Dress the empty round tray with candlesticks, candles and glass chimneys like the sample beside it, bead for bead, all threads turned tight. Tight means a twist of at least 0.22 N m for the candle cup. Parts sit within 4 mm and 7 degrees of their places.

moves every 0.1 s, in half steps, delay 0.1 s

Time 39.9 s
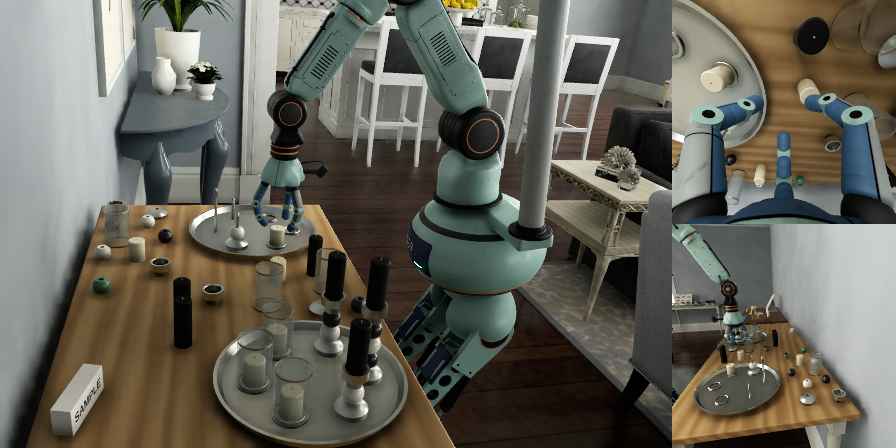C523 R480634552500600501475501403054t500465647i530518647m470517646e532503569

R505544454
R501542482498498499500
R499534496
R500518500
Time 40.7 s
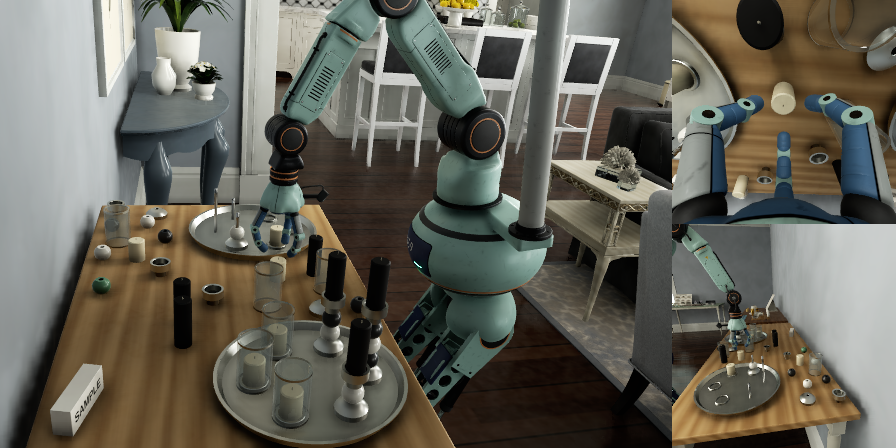C523 R481644546500600500476500403054t500465647i530518647m470517646e527509565

R496522499
R496534499
R499538502
R499534502
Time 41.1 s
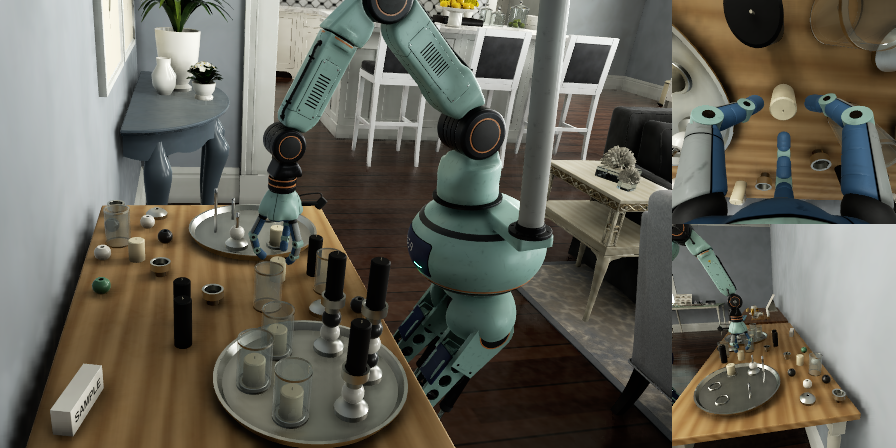C523 R481650546500600500476500403054t500465647i530518647m470517646e523513563

R500526500t500506500i494497500m505497500
R500516500498502501500t500512500i489494500m510494500
R502510501t500512500i489494500m510494500
R502504501500500500500t500512500i489493500m510494500
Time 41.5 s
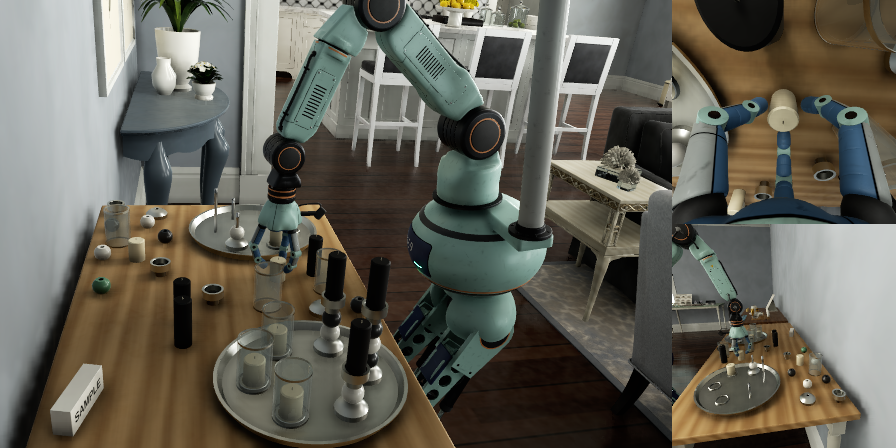C523 R481654546500600499475499403035t500475647i522513647m477513647e520515563

Rt500501500i498498499m503499500
Rt500504498i494496497m506497497
Rt500508495i489493493m511494494
Rt500511495i486492493m513492493
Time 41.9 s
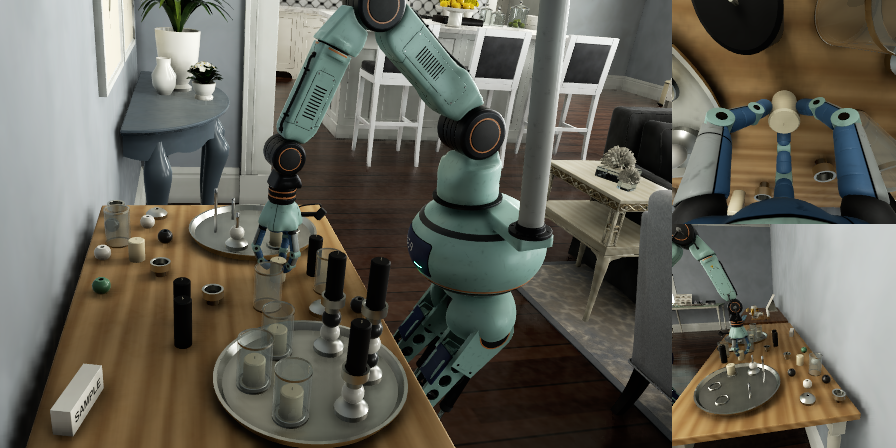C523 R481655546500600500476500403031t500477646i520512646m479512646e520515562

hold
R500498500i487493494m512493494
R500488500
R499476504
R499462516
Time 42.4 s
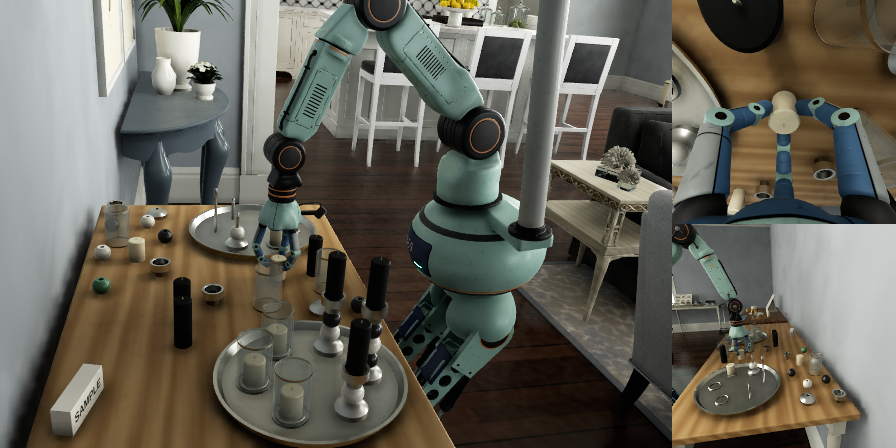C523 R481652546500600500476500403030t500477646i520512646m479511646e522513563

R501450534
R500446558
R502446580
R500454592
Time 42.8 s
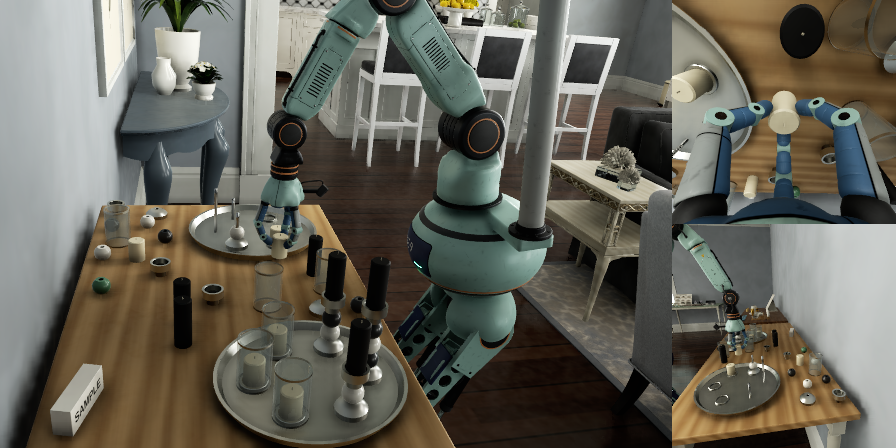C523 R481640558500600499476499403030t500477646i520512646m479511646e529505571

R499462596
R501470598
R500478600
R499486602
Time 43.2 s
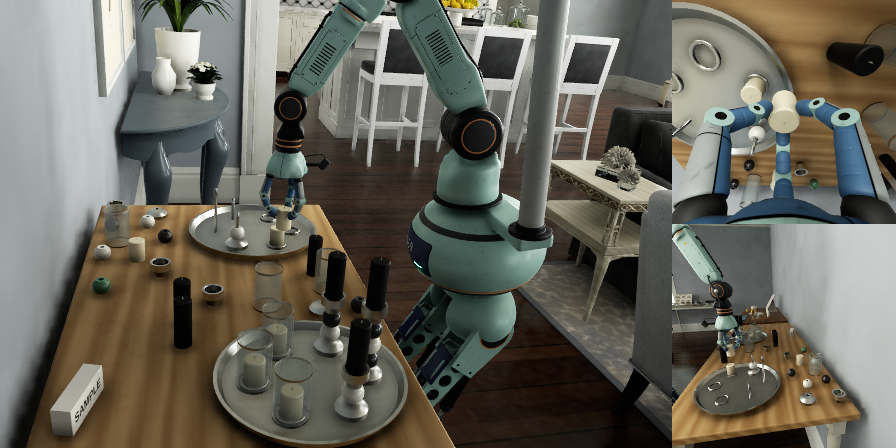C523 R480633580500600499476499403030t500477646i520512646m479510646e533501582

R499496602
R499510602
R499524596m512495495
R500540573502498501500
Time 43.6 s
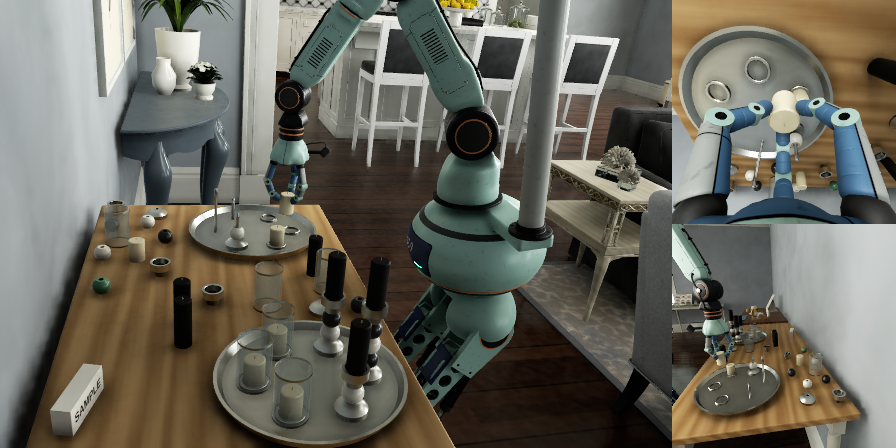C523 R480635602500600499476499403030t500477646i520512646m479510646e531502591

R500550550
R498546527
R499534510
R500516500
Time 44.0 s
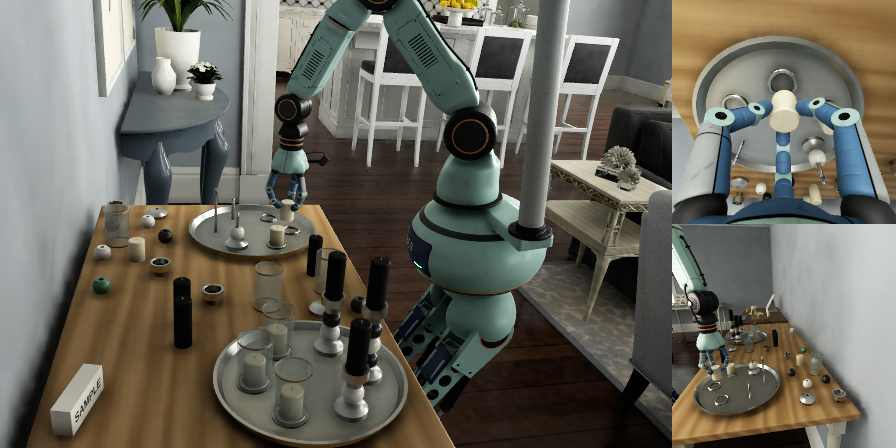C523 R480645610500600500476499403030t500477646i520512646m479511646e525508596

hold
R500500500
Ri488491494m512496495
R502502501
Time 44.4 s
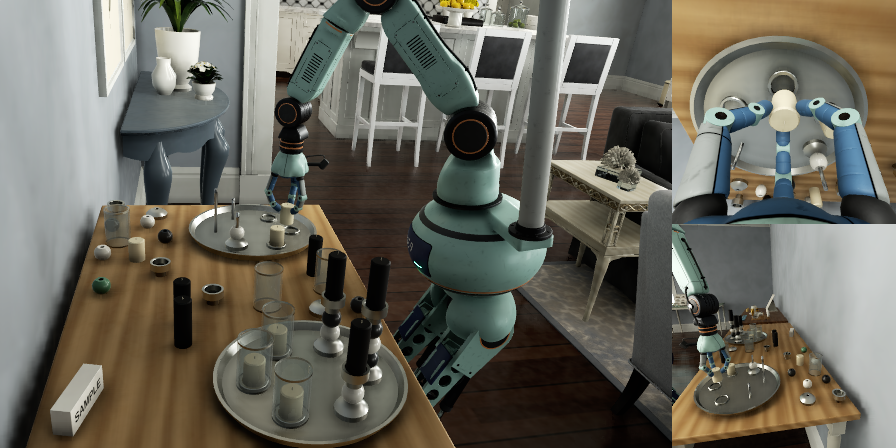C523 R480645610499600500476500403030t500477646i520512646m479511646e524508596

R513506506
R524514511
R519518508
R504518501501500498500
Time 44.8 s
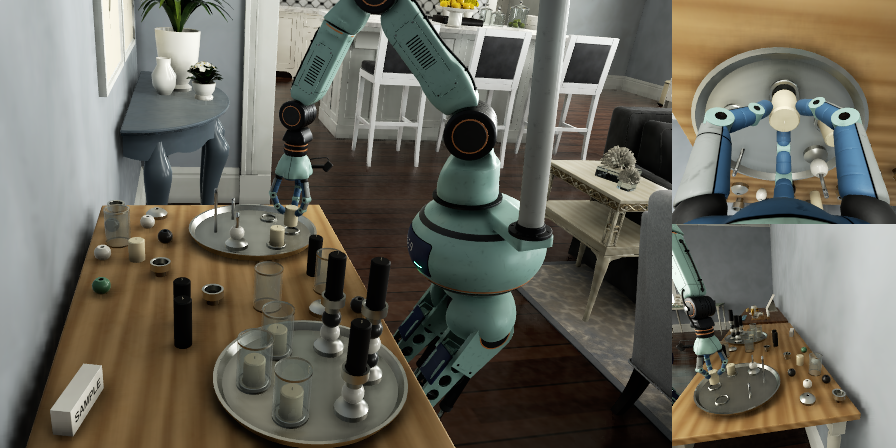C523 R484648611499600500477500403030t500477646i521512646m480511646e524509597

R498518499
R498516499
R500512500
R500510500
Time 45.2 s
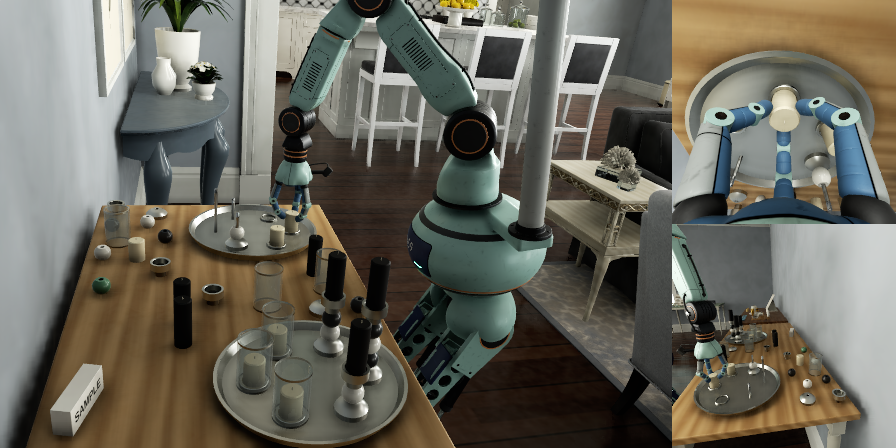C523 R484652611500600500477500403030t500477646i521512646m480511646e521511597

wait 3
Rt500508497i490494496m509497497
Rt500503499i497498499m503499499
Rt500499500i501500500m499500500
Rt500497500i503501500m497501500
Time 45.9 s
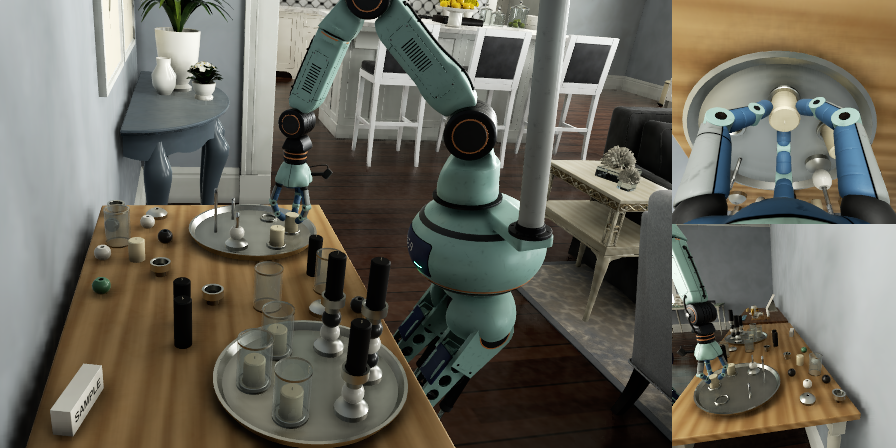C523 R483652611500600500477500403032t500476646i522512647m479512646e521512597

Rt500495500i504502500m496502500
Rt500493500i506504500m494504500
Ri504503500m496503500
Rm497502501
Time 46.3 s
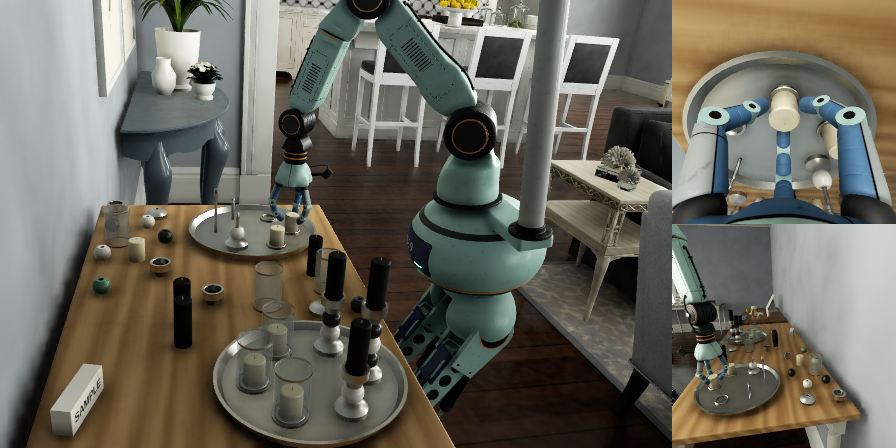C523 R484652611500600500477500403045t500470646i527515647m474514646e521512597

R500498500
R500480500
R501460496
R499442481
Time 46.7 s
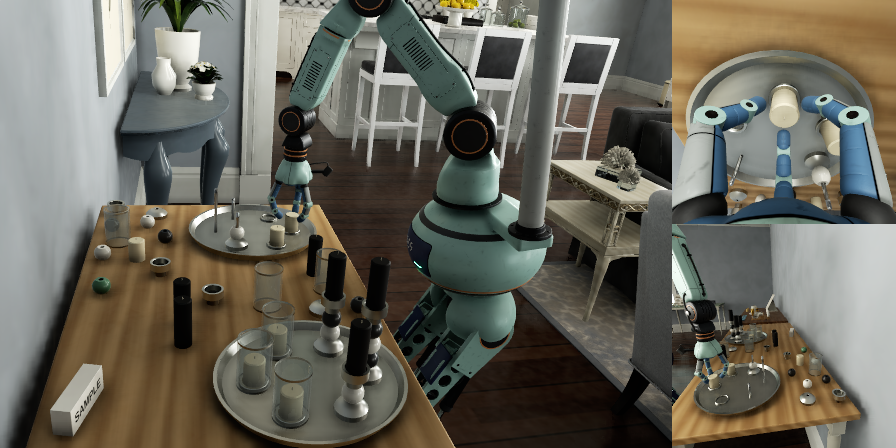C523 R484648611500600500477500403047t500468646i527516647m473515647e524509596

R497434462t500494500i505503500m495503500
R496442436t500486500i512507500m488508500
R496454413i512507500
R495468403t500491500
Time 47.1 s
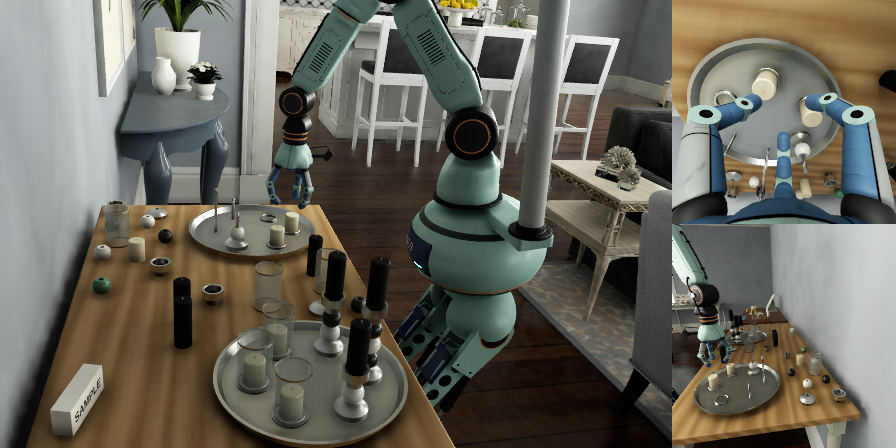C523 R483635597500600500476500403067t500457646i536521647m464521647e533501588

R494476400498498499500
R494484400m498501500
R494488398
R494492394
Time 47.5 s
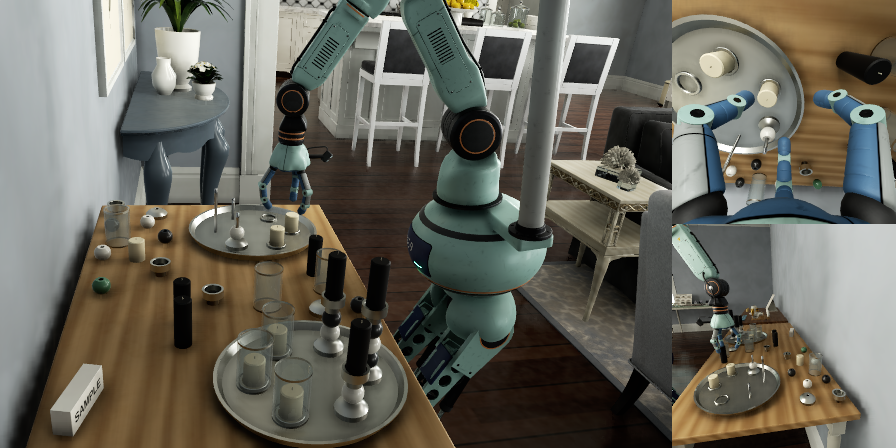C523 R482631575500600500477500403075t500454647i540523647m461523647e535499579

R494494394500498500500
R495498396
R494500398
R494502398
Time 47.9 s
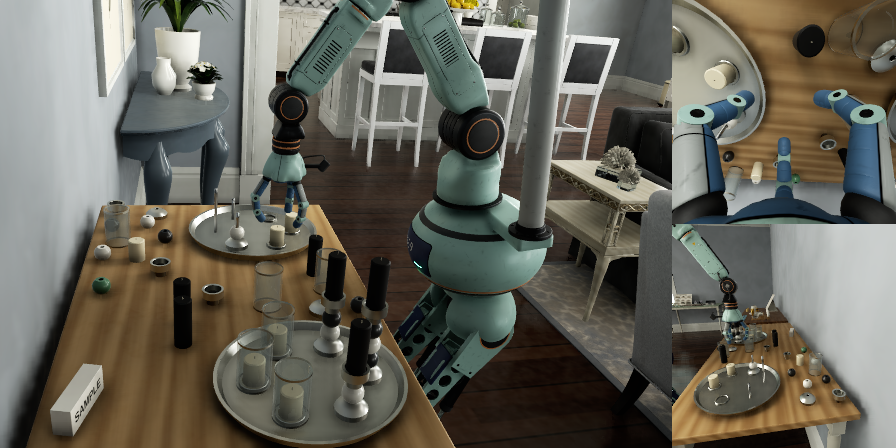C523 R480630552500600501478501402075t500454647i540523647m460523647e534501570

R492504398
R494508394
R494512398498498501500
R495514411
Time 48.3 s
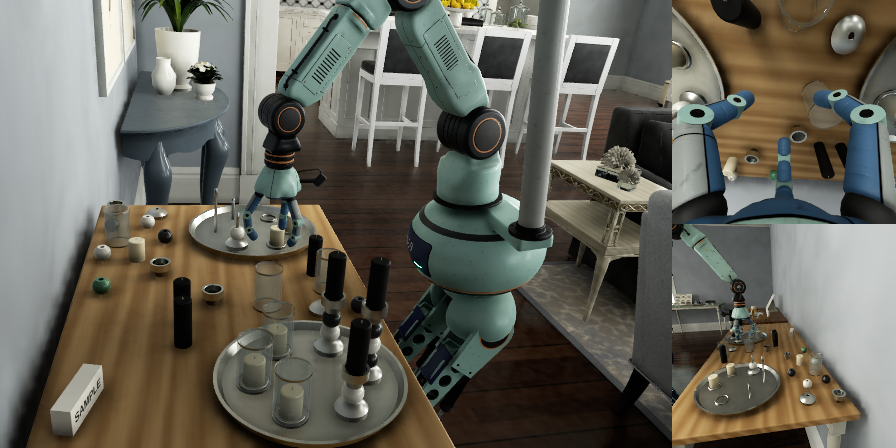C523 R479632529500600501479501402076t500454647i540523647m460523647e532506560

R494514427
R496514449
R499514468
R500508485
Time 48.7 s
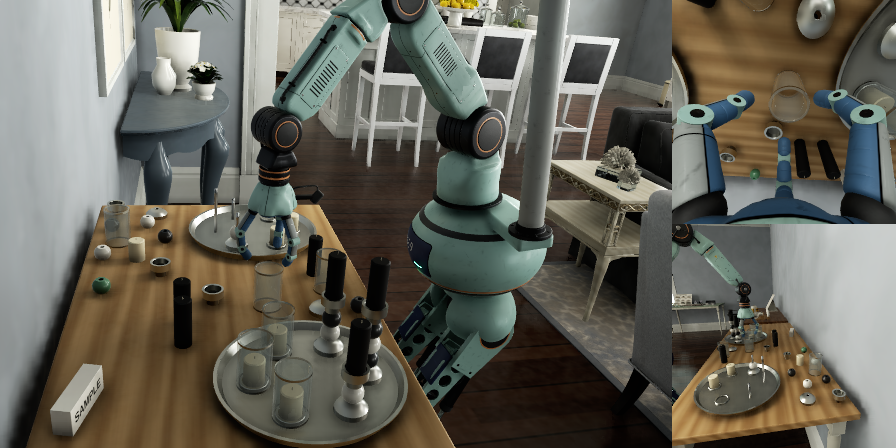C523 R479635517500600500479500402076t500454647i540523647m460523647e529511553

hold
hold
R499500502
R499502502
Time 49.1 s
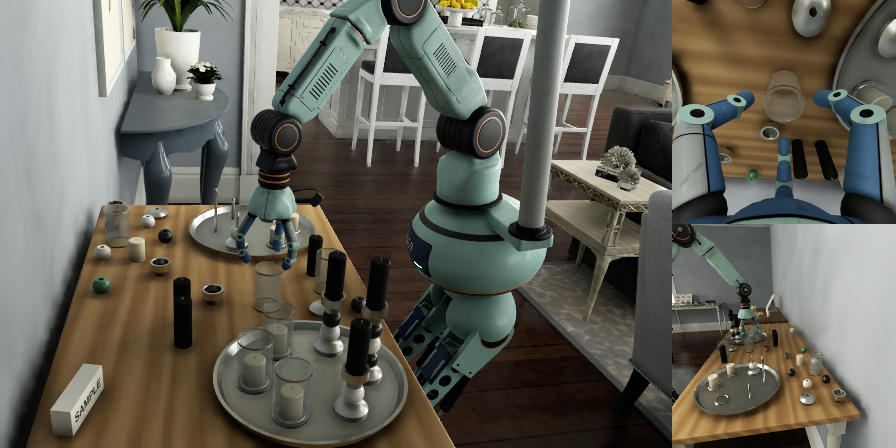C523 R479635516500600500479500402076t500454647i540523647m460523647e529511553

R500512500500498500500
R498524499
R498534499
R500540500
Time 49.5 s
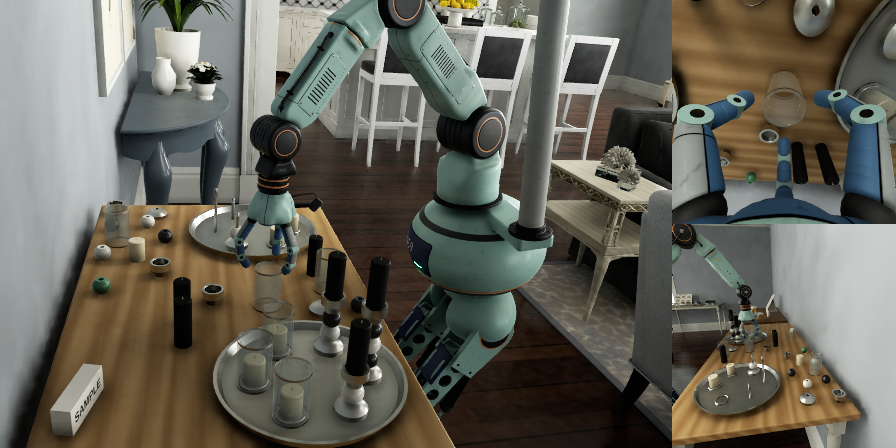C523 R478640516500600500480500402076t500454647i540523647m460523647e527514551

R500536500
R500528500t500506500i495497500m505497500
R500518500t500512500i489494500m510494500
R500508500t500512500m510494500
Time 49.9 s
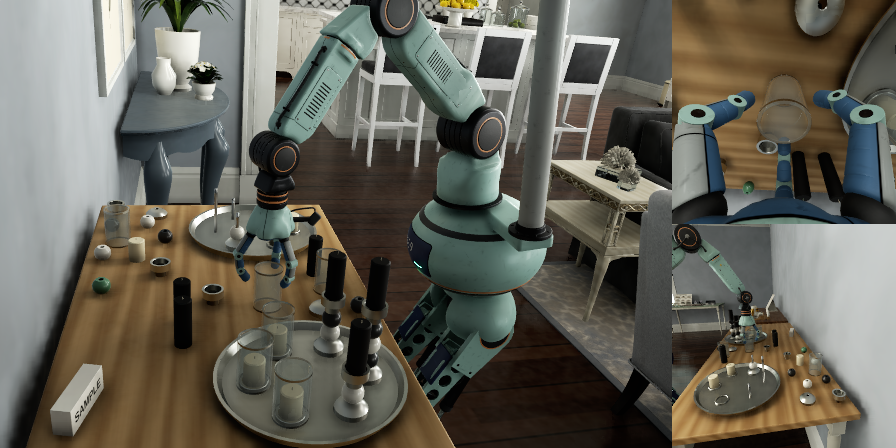C523 R478646516500600500480500402067t500459647i536521647m464521647e524517550

R500502500t500512500i489494500m511494500
Rt500501499i498499499m502498499
Rt500506498i492495497m508495497
Rt500511496i484490494m515491494
Rt500516495i481488492m519489492
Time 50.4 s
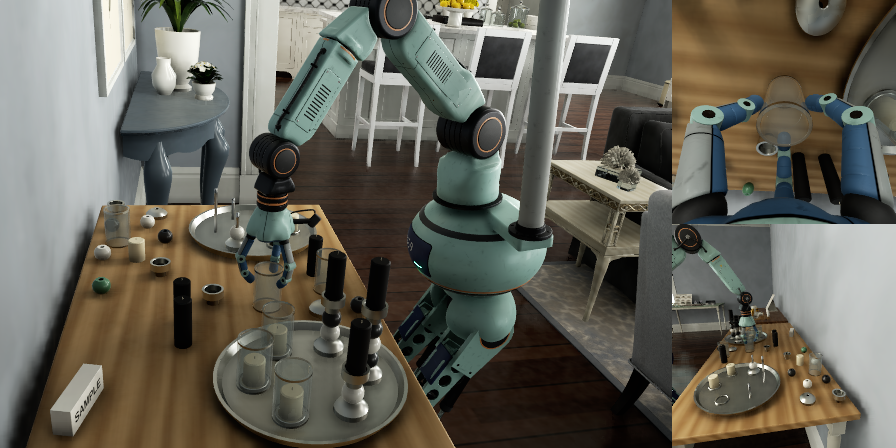C523 R478647516500600500480500402053t500465646i530517646m470517646e524517550

Rt500515495m518490493
R500498500i482490493
R500488500
R501476504
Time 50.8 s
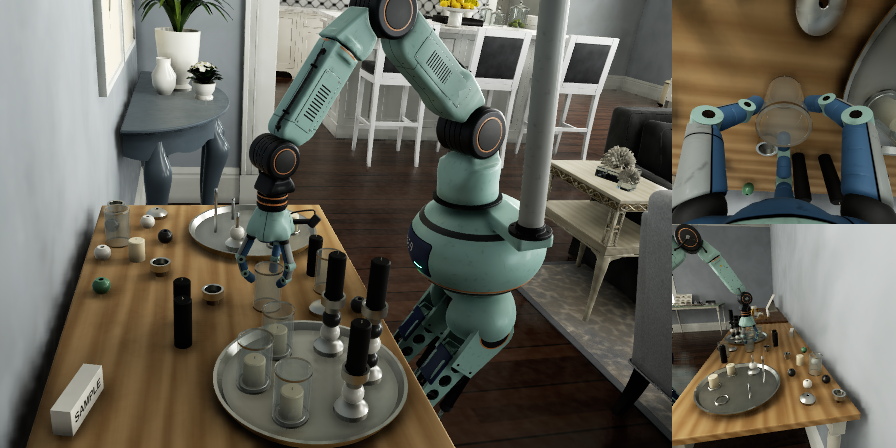C523 R478646516500600500480500402051t500466646i530517646m471517646e525517550

R499460516
R499448533
R498442558
R499448581
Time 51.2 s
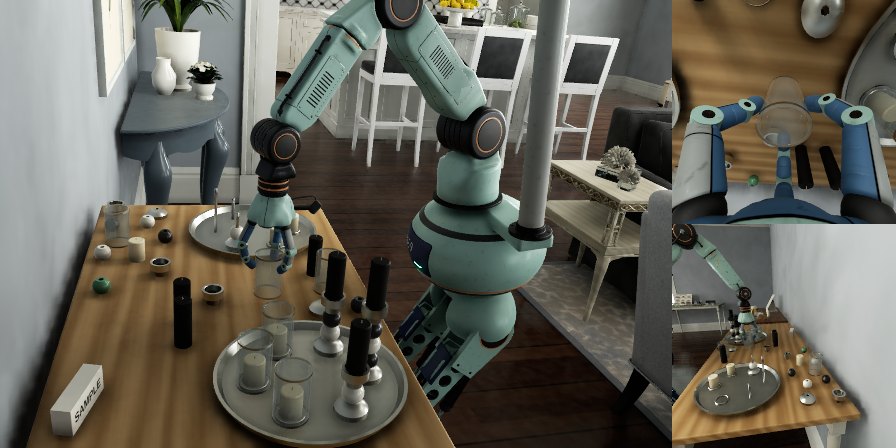C523 R478637521500600500480500402051t500467646i530517646m470517646e529509556

R497458595501498498500
R497468601
R497474603t500513496i481491493m520493493
R497480603
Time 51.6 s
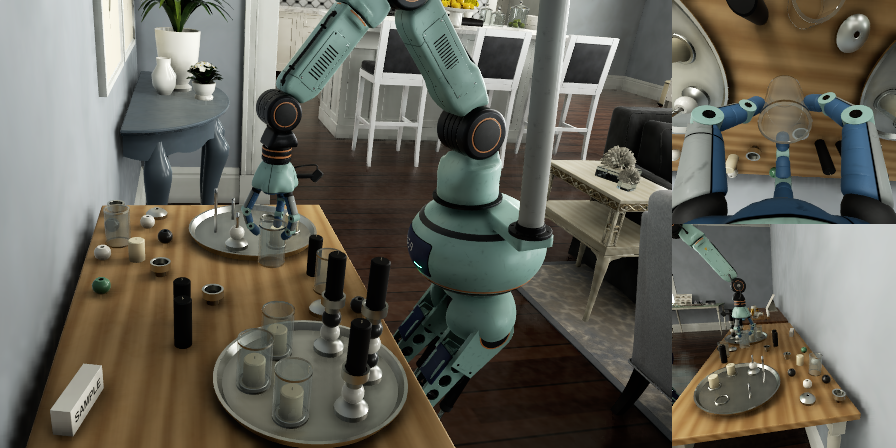C523 R477628543500600499481499402051t500468646i530516646m470515646e534502568

R497486603
R497488603
R496492605t500512496i479492492
R497498603
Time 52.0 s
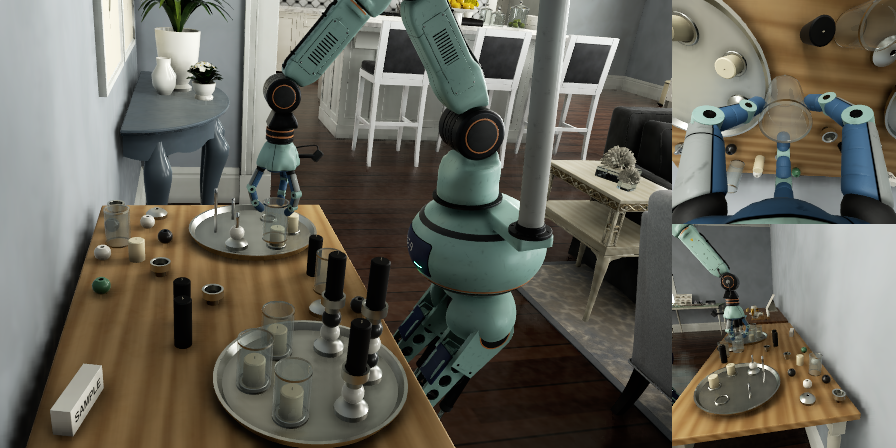C523 R477625566500600499481499402051t500468646i531516646m470516646e536499578

R498502593502498501500
R497506574
R497510551
R499512533
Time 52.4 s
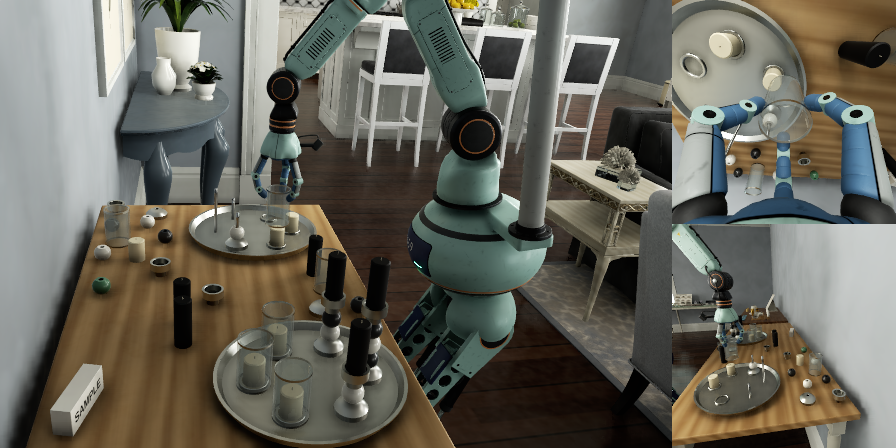C523 R476626585500600500482500402051t500468646i531516646m470516646e535499584

R500508515
hold
Ri479493492m520493493
hold
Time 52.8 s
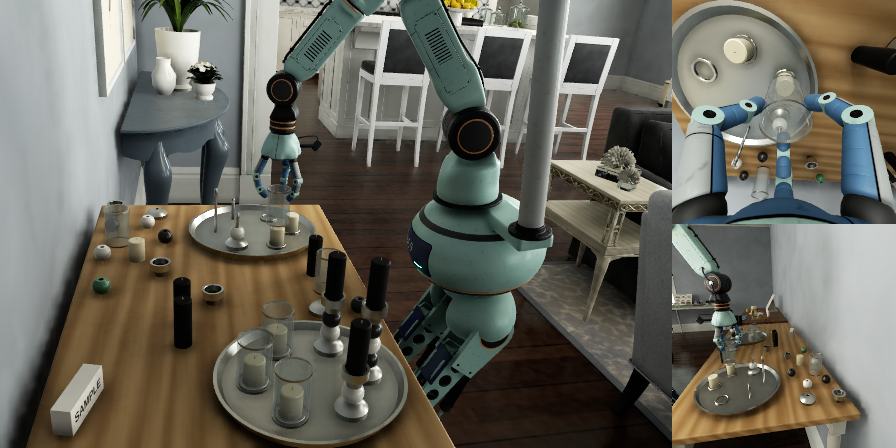C523 R476628588500600500482500402051t500468646i531516646m470516646e534500584

hold
hold
R500508500m521494493
R500518500
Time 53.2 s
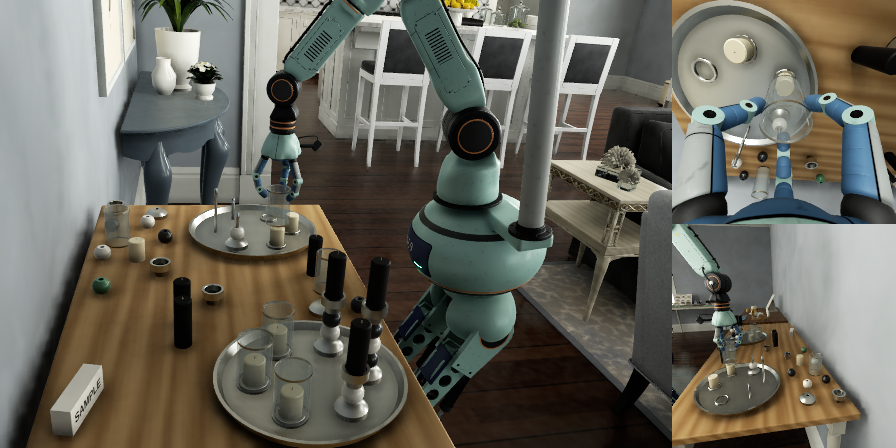C523 R476628588500600500482500402051t500469645i530517646m470517646e534500584

R498530499
R498536499
R500540500
R502542501
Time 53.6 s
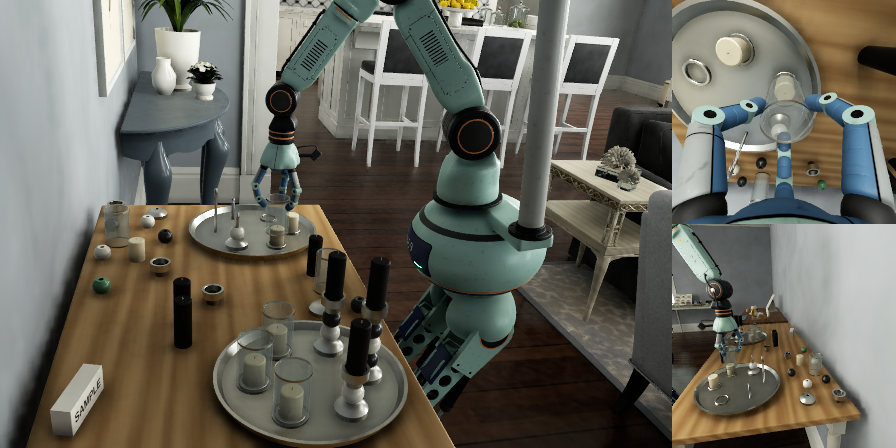C523 R476636588500600500482500402051t500469645i531517646m470518646e529504584

R500534500t500510497i478493493
R500524500
R500516500
R500514500
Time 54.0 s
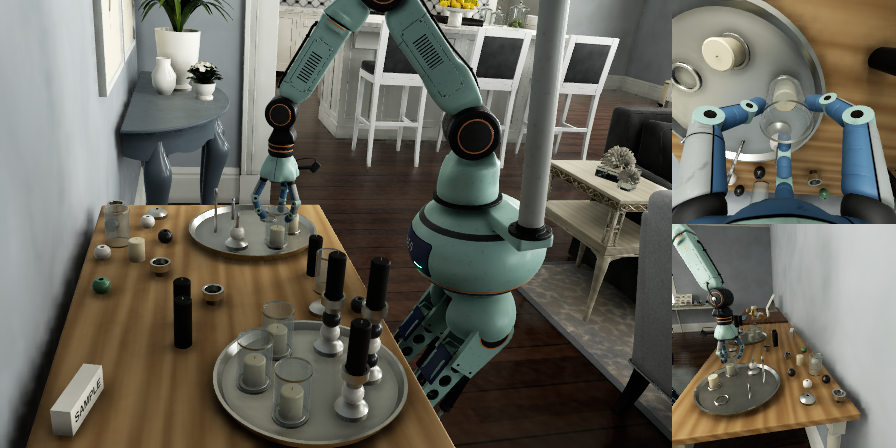C523 R476642588500600500482500402051t500469645i531517646m470518646e525507584

R500512500
R500510500
hold
hold
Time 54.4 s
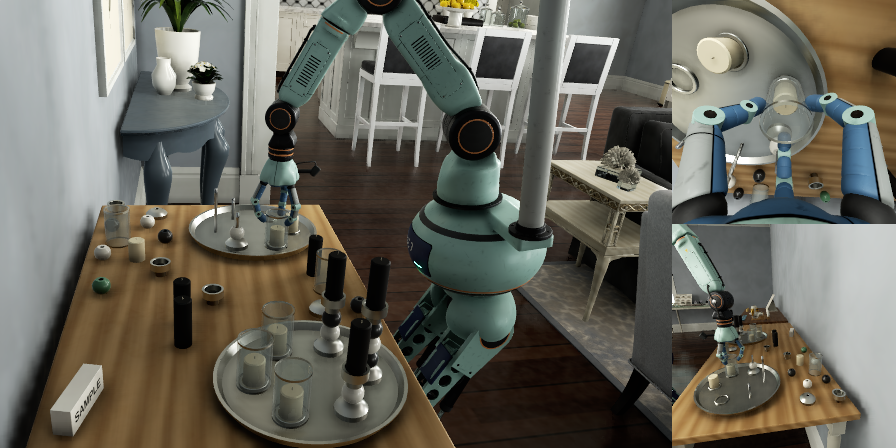C523 R476644588500600500482500402051t500469645i531517646m470518646e524508585

R500500500
hold
hold
Rt500509497i477493492m521494493
R500500500
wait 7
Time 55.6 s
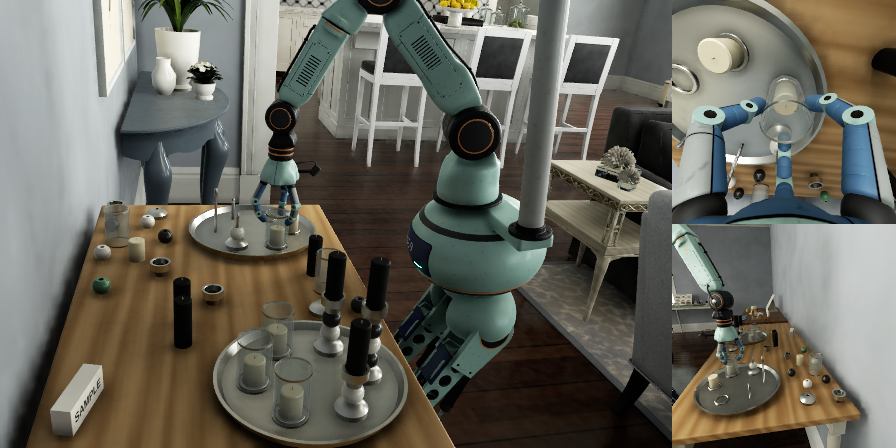C523 R476644588500600500482500402051t500469645i531518646m470518646e524508585

R500500500
Rt500505499i487496497m512497497
Rt500501500i499500500m501500500
Rt500498500i502501500m498501500
Rt500496500i503502500m497502500
Rt500491500i505503500m494503500
Rt500491500i505504500
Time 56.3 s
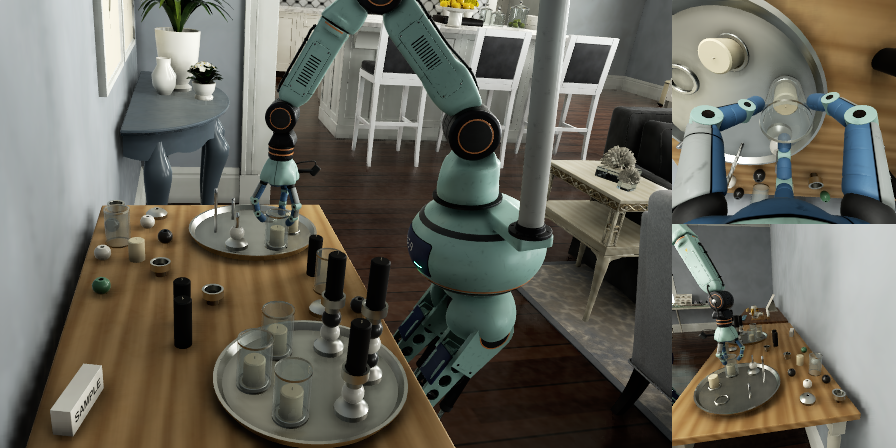C523 R476644588500600500482500402059t500464646i534519646m467520646e524508585

Rt500493501i503502500
Rm499501500
R500492500
R501478498
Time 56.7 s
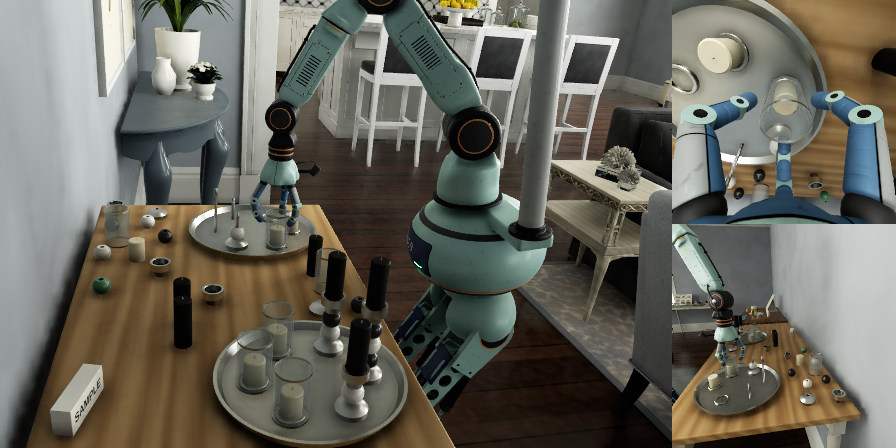C523 R476643588500600500482500402069t500457647i537521646m463522646e524507585

R505460491
R512440479
R526438460498502499500t500497500i503502500m497501500
R543452438
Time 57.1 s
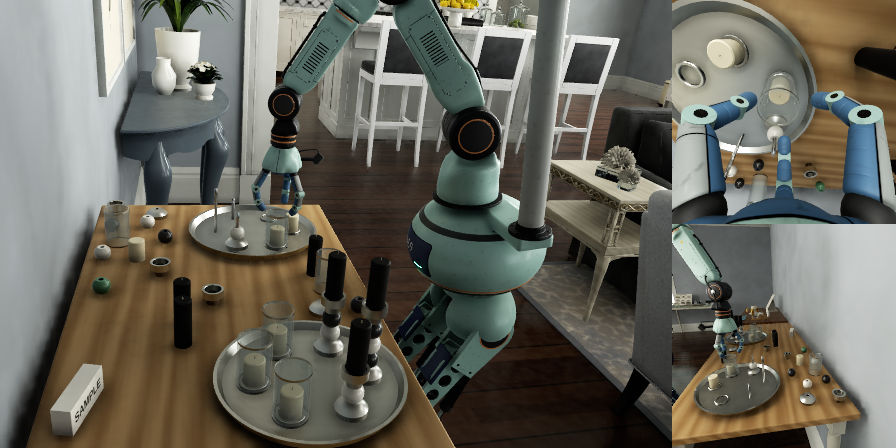C523 R479632583500600500481500402069t500457647i537522646m463522646e534500582

R553472424t500497500
R558486417500502500500
R556496414i501500500
R556504414
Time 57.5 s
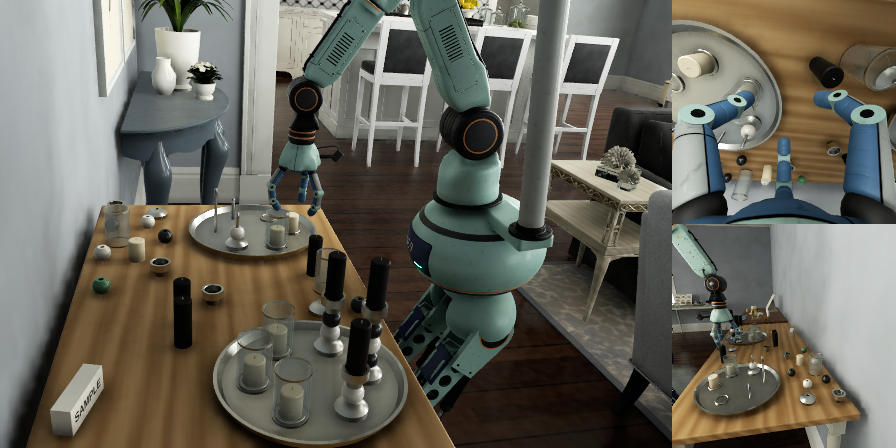C523 R491628565499600500480500402075t500454647i539523646m461522646e543495576

R558510415
R558516415499502498500
R554520422
R545522432498502499500
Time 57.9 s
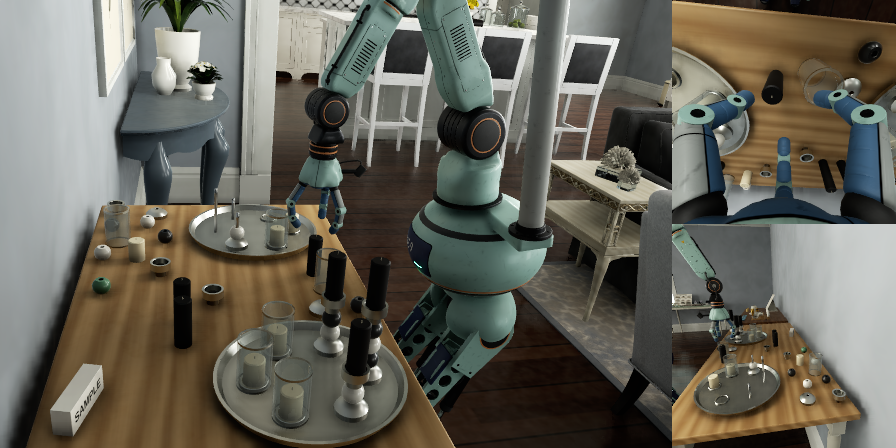C523 R503631547500600500479500402075t500454647i540523646m461523646e546495570

R534522447
R522522467498502499500
R513518483
R504508493
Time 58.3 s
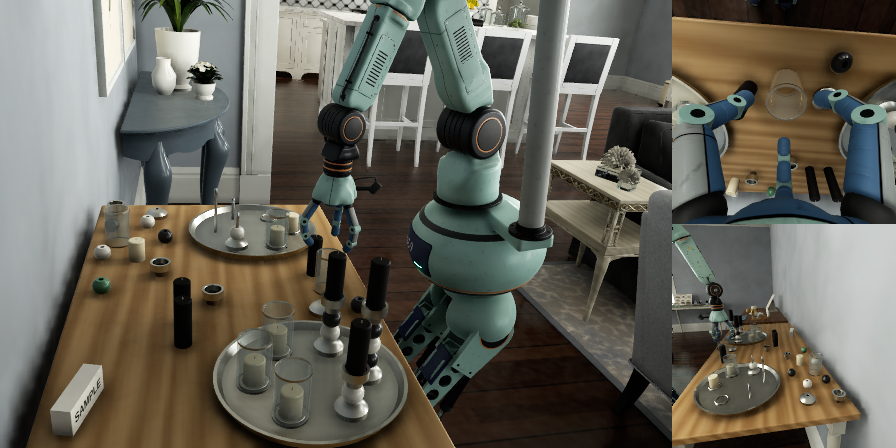C523 R509635539500600500477500403075t500454647i540523646m461523646e545497565

hold
R500500500500500500500
hold
hold
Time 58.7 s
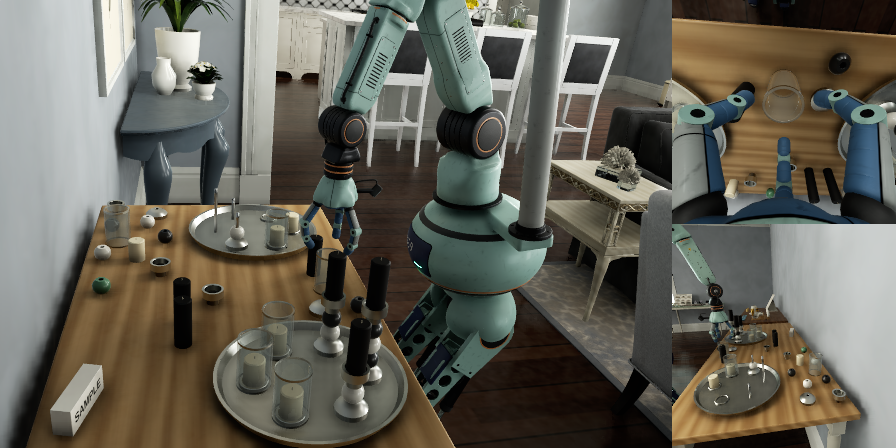C523 R509635538500600500477500403075t500454647i540523646m461523646e544497564

R498512499
R498524501
R498534499
R500538500
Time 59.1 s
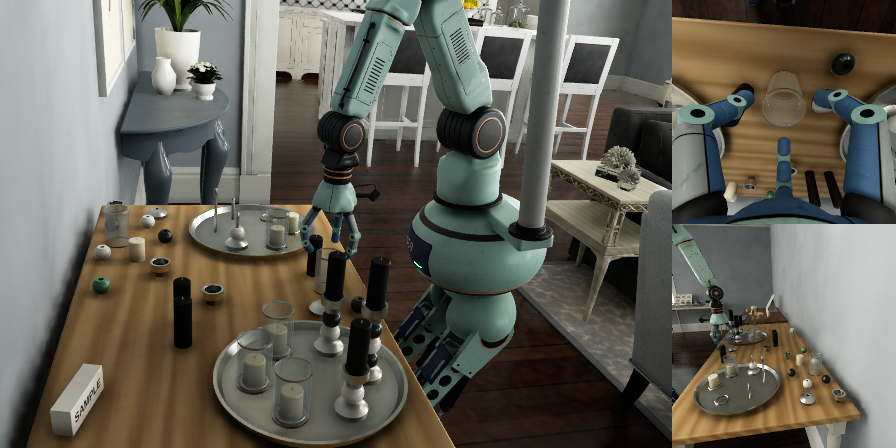C523 R509640538500600500477500403075t500454647i540523646m461523646e541499562

R500536500
R500528500t500506500i495497500m505497500
R500518500t500512500i490494500m510494500
R500510500t500512500i490494500m510494500
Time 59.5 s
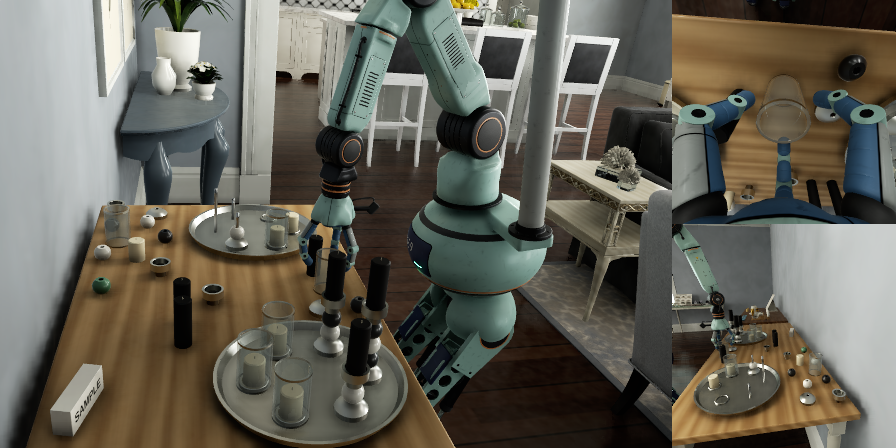C523 R509646538500600500477500403066t500459647i536521646m464521646e536503559

Rt500512500i490494500m510494500
Rt500501500i499500500m501500500
Rt500505498i493496498m507496498
Rt500511496i486492495m514492495
Rt500515494i481489492m519489492
Rt500514495
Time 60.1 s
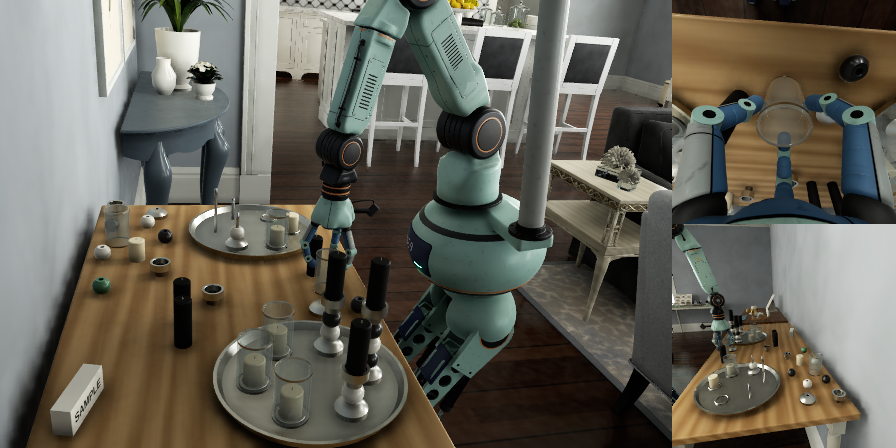C523 R509647538500600500477500403052t500467646i530518646m470517646e536504559

R500498500
R500488500
R500474500
R499454502
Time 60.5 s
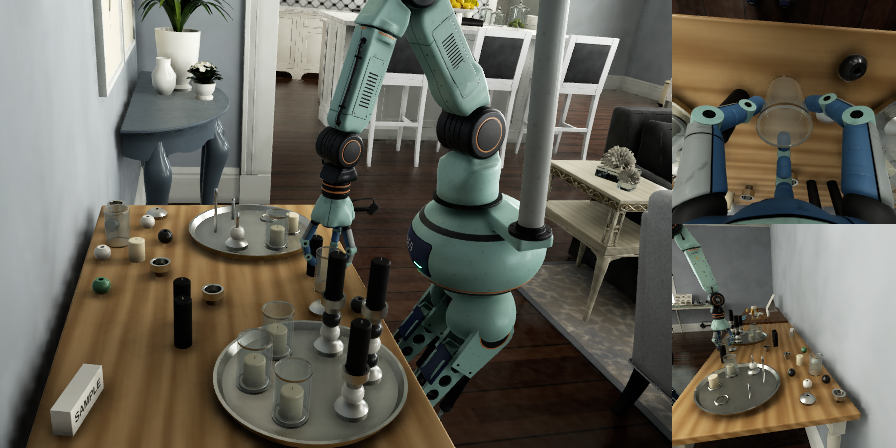C523 R509644538500600500477500403051t500467646i530517646m471517646e538502560

R501434504500498500500
R498412508
R496400515502498499500
R491398524502498499500
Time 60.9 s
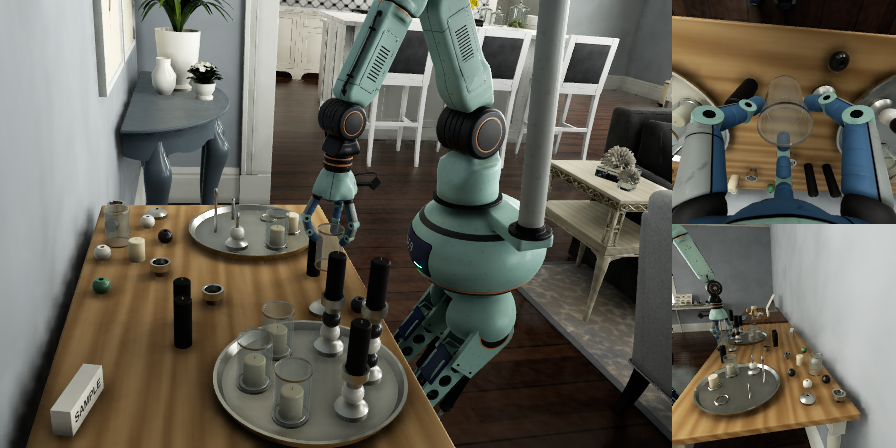C523 R508626540500600500479500402051t500468646i531516646m470516646e551493569

R487398532500498500500
R482408547t500512496i481492493m519492493
R478420562500498500500
R471440579
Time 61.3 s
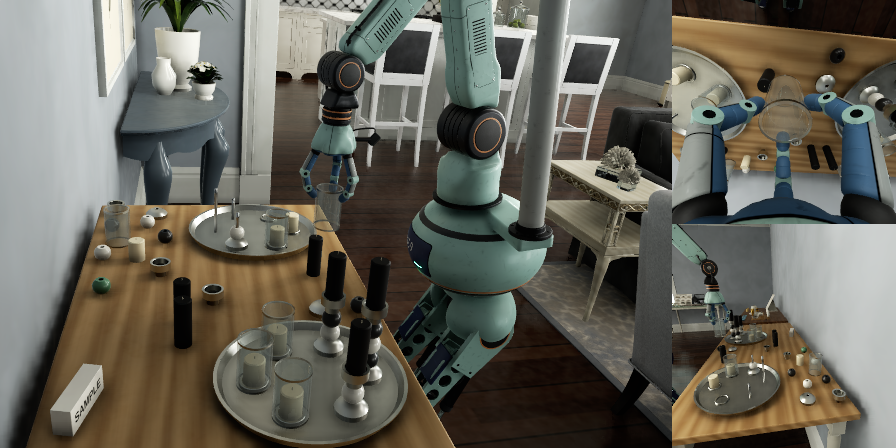C523 R504606550500600499480499402051t500468646i531516646m470516646e566487580

R467462592502498499500i480493493
R465486598
R465508598
R463526598502498501500
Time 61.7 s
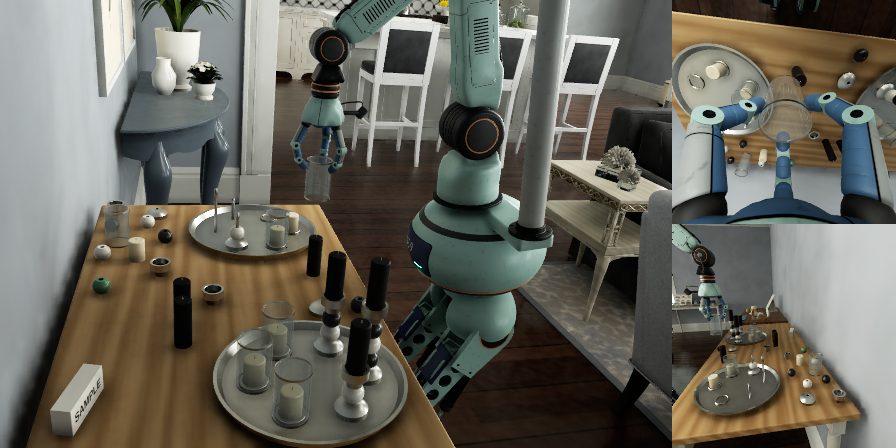C523 R497601571500600499481499402051t500468645i531516646m470516646e567487582

R463536598
R467546592502498501500m520493493
R468552589502498501500
R468560587502498501500
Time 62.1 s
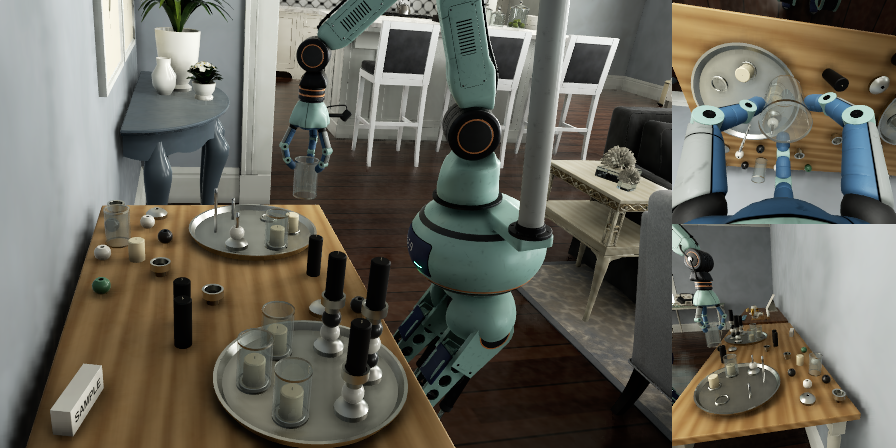C523 R490610592500600499483499401051t500468645i531516646m470516646e555490585

R470564583i480494493
R475562572502498501500
R479554556
R487544538502498501500
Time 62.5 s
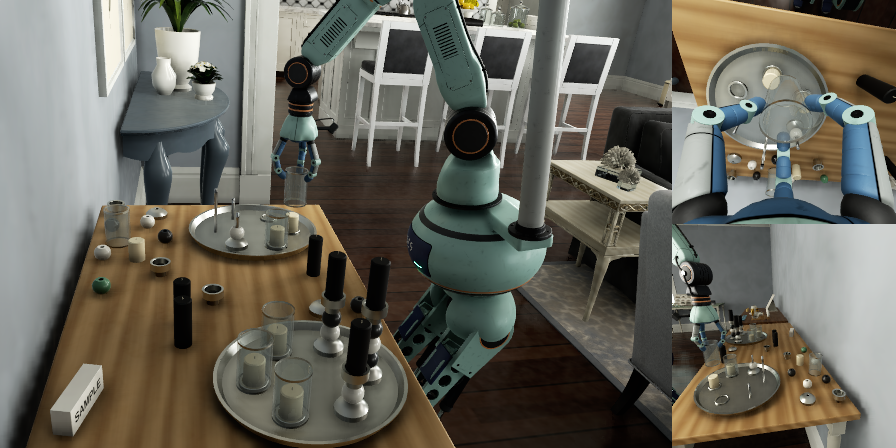C523 R484623608500600499484500401051t500469645i530517646m470516646e541496591

R492530521
R497516510t500510497i479493493m521493493
hold
hold
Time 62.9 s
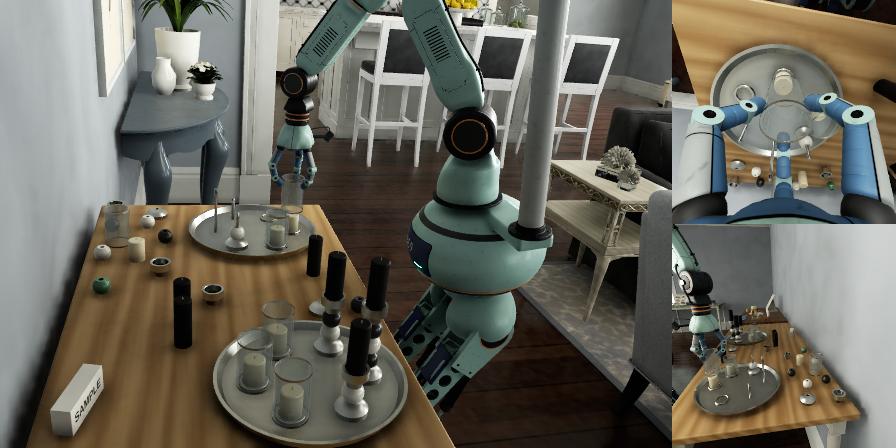C523 R483627611500600500485500401051t500469645i530517646m470517646e537498593

hold
R501508502
R501518504
R501530504
